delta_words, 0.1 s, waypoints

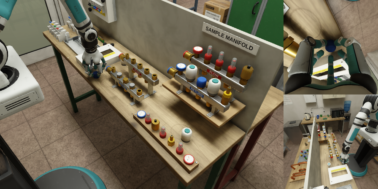R -269 725 987, -4 99 15, -66 -14 74, 44, tips 0 -30 147, 28 -9 147, 18 24 147, -18 24 147, -28 -9 147. Base. Camera 768, -1 68 74, 100 2 0

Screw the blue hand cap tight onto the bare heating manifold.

R left 1 down 17 away 3 tipaway 0 open 1t500500500i500500500m500500500r500500500l500500500 B500500500
